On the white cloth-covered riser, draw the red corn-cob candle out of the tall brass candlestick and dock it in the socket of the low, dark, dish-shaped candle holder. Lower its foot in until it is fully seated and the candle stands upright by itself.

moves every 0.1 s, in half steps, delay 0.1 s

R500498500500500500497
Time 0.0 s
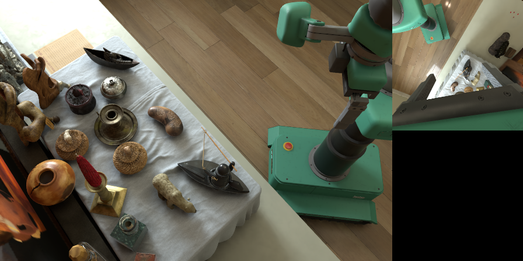C563 R567641340499600500489500401110e612583378

R482502499498496506500
R453514496498492514493
R425524494498488522500
R403530490496484528496
R395532489493482531500
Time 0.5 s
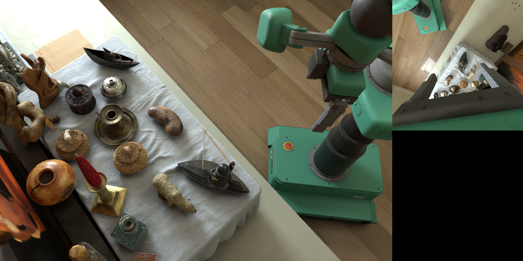C563 R551646338485599497498497400099e608586376

R390534490493482531496
R392532491495484532500
R391534486495484532496
R393536489495484532500
R393536489493484529496
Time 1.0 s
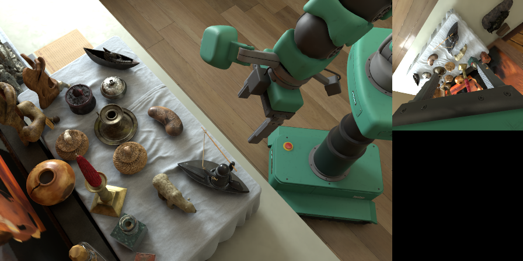C563 R522655336461591489515494401091e598593376

R391534486493484529500
R393532487494486527496
R396534485494486527500
R396538485494486525496
R398538486495488524500
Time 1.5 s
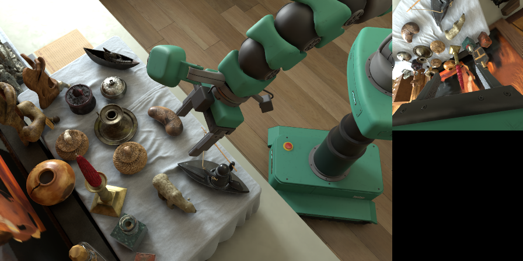C563 R493666332444580478530495405079e582605375

R398536484495488524496
R399538482496488522500
R399538482496490522497
R406542480497492518500
R418538482496494513500
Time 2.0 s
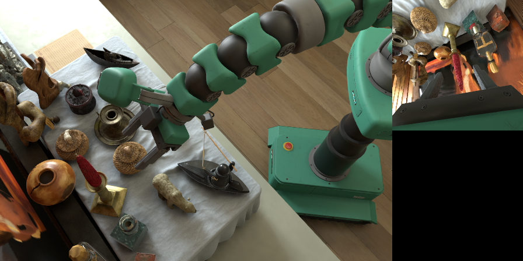C563 R465676327433568470540499408072e563623372

R434534484497496511500
R453526484498496508500
R474514488498498506500
R491504495499500504497
R500498500499500502497
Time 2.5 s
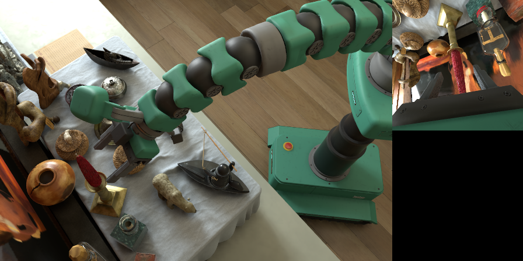C563 R454683324431565468542500409072e555634370

hold
hold
hold
hold
hold
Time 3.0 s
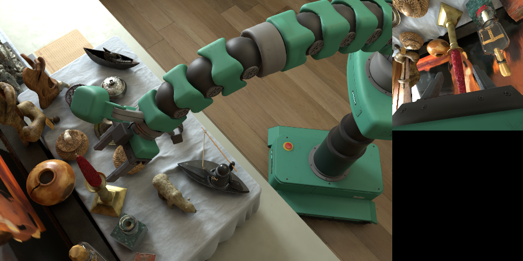C563 R454683324431564468542500409069e554634370

R502496501
R502494501
hold
hold
R499498498500500500490
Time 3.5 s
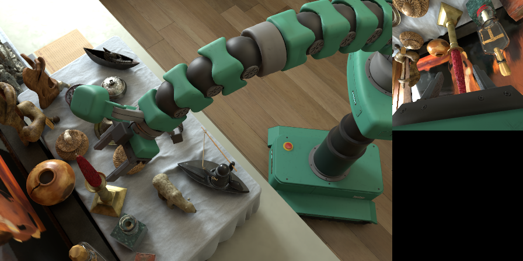C563 R454682324431564468542500409069e555634370

R486506492
R473514486500500500479
R466520481
R466518481499500502494
R471518485e475560478
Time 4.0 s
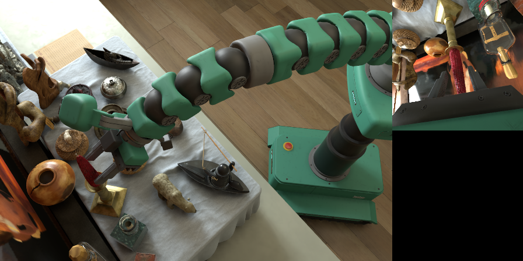C563 R448686321431565468542500409042e550642367

R482514490
R492504493
hold
hold
R502498499500500500460
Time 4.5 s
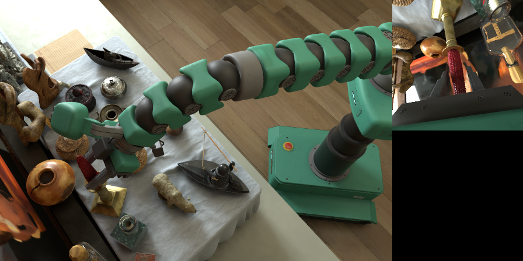C563 R444689319430564467542500409042e545651364

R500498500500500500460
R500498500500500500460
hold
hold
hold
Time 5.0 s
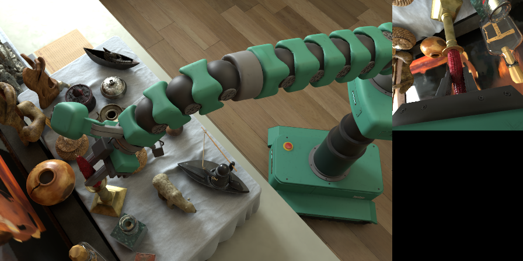C563 R444689319431564467542500409026e545652364

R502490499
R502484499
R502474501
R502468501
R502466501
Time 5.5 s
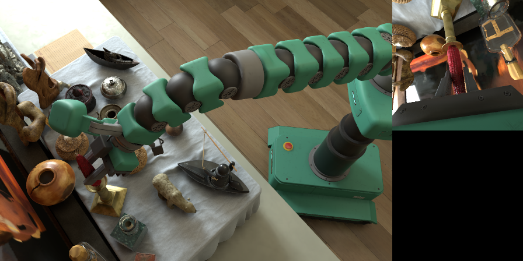C563 R444685319431564468542500409028e545652363

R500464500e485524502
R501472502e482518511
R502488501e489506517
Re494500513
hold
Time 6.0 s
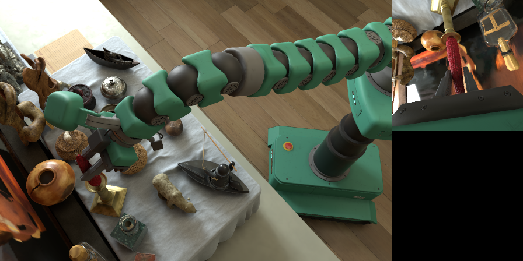C563 R444680319430564468542500409028e542655365

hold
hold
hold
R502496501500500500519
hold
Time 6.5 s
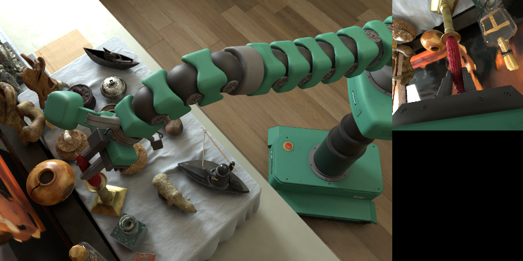C563 R444680319431564467542500409023e542655366

hold
hold
R499500498499500502500e500494508
R499508496498500506500e503482524
R502520499498500508500e508480529
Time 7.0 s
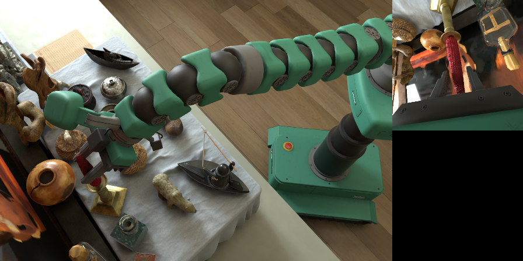C563 R444680319430563467542500409042e542654366

R504522501496500507500e509488526
R502522501496500507500e509494517
R500528500496500507500
R501522498496498507500
hold
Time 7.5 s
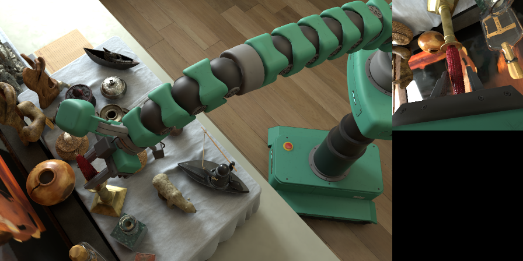C563 R444688319425557466542500409042e545651371

hold
hold
R502496501500500500460
R502496501500500500460
R502496501500500500460
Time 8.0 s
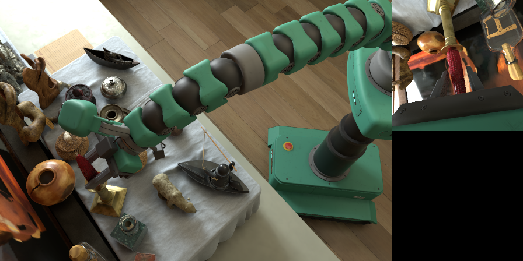C563 R444688319425556465542500409029e545651372

R500498500500500500490
R501498498500500500490
R502498499500500500490
hold
hold
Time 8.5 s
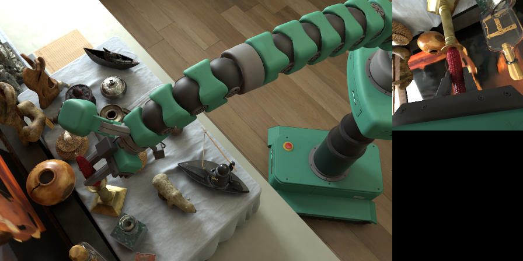C563 R444688319425556465542500409026e545651372

hold
hold
hold
hold
R501494498
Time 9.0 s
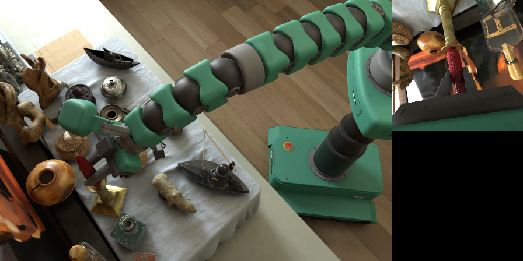C563 R444688319425556465542500409026e545651372

R501490498
R502484501
R502478501
R502472501
R502472501
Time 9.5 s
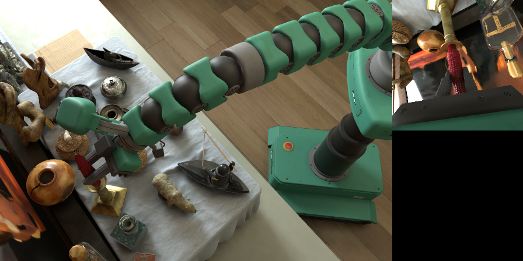C563 R443685319425556465542500409026e545650372

R504468501
R504470499
R502474499
R500478500
hold
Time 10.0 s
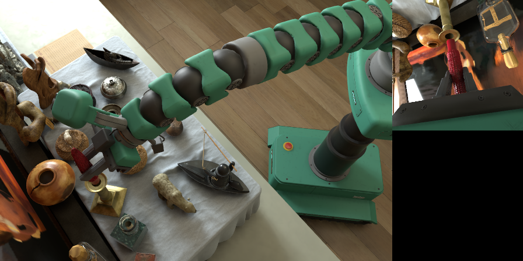C563 R444679319425556465542500409026e545649372

hold
hold
hold
R502496528500504500500
R501496559498506499500
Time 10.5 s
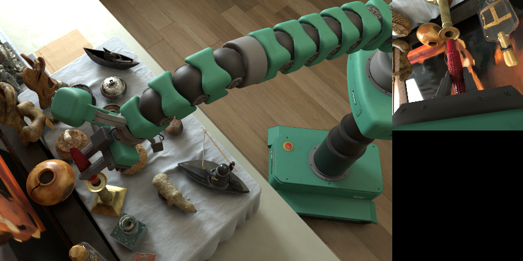C563 R443679321425556466541500409026e545647373

R503490589496508499500
R501498602494510498500
R500500611494512498500
R500506611495510496500
R501514607497510497500
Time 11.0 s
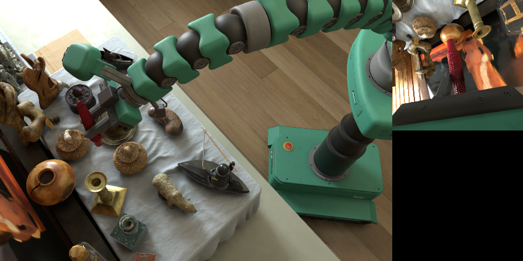C563 R443679345422555469534495406026e550636385

R501520607497512497500
R503536595497512497500
R503556589497510497500
R502558563496510499500
R503558539496508499500
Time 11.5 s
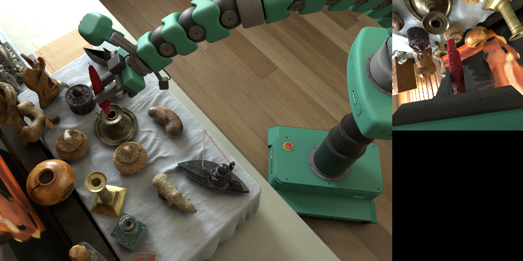C563 R443691373421555475523490403026e551633399

R501548517498506499500
R502534507
R502514501500502500500
R502502499
hold
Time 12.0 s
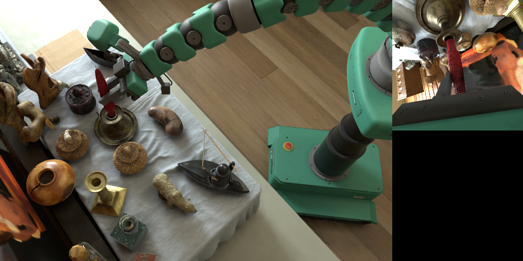C563 R443699376420555477520488403026e550636400

hold
hold
hold
hold
R503496497
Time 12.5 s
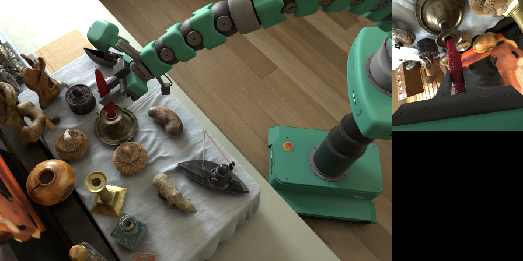C563 R443699376420556477520488403026e550637400

hold
hold
hold
R498504499
R496512501
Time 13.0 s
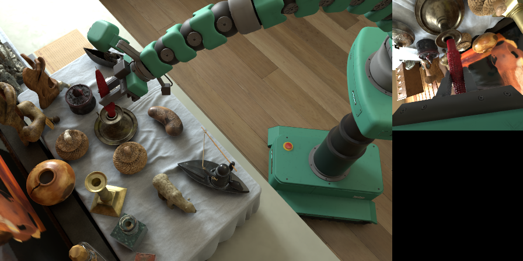C563 R443699375420555477520488403026e550637399

R497510503
R499502504
R501500504502500501500
R501500504504500501500
R502500501508500502500
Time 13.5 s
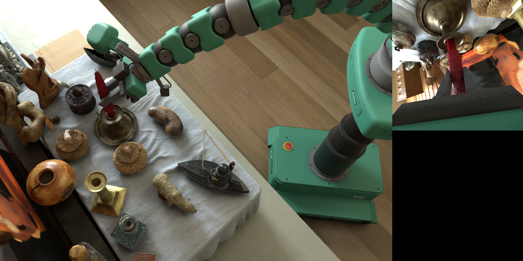C563 R442701376420555477520489403026e548638400

R503506497512500502500
R504510493514500502500
R504516493512500502500
R503522497508500500500
R502524499
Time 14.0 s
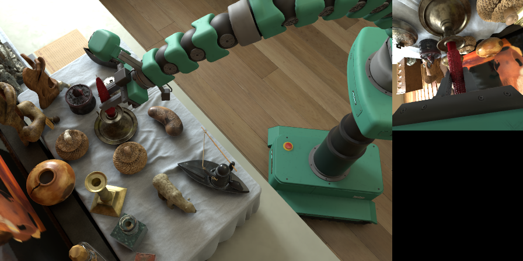C563 R443704375418555483520499402026e550640395

R502524499
R502520501
R502512501
hold
hold
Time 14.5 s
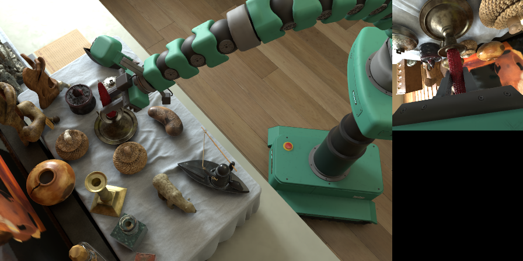C563 R443707375418555483520500402026e549643394

R500506500501500498514
R500500500501500498524
hold
hold
R502494501
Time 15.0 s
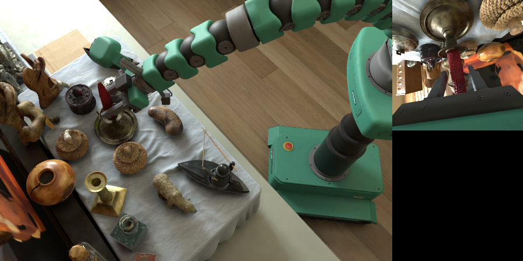C563 R443708375419556483520500402050e549643394

R506492502501500498512
R525478506502500494500
R550462509502500492511
R571448513503500490500
R581440516502500488507
